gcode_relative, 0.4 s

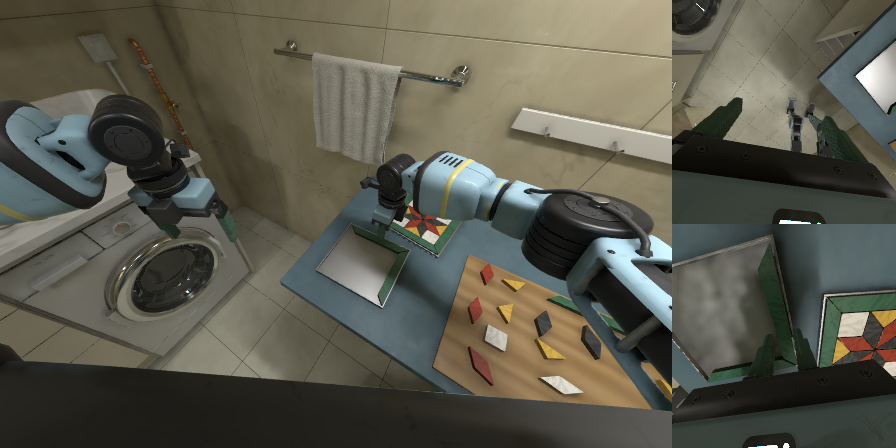R 606 -109 841, 1 -2 -100, 88 -47 2, 26. L 432 287 1011, 0 0 -100, 0 -100 0, 110. Base. Camera 170 6 1355, 66 4 -75, 7 -100 0

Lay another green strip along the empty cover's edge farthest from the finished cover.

T1 G91 G1 X-32.3 Y-80.3 Z3.6 A0.4 B0.4 C-0.5 S25.8
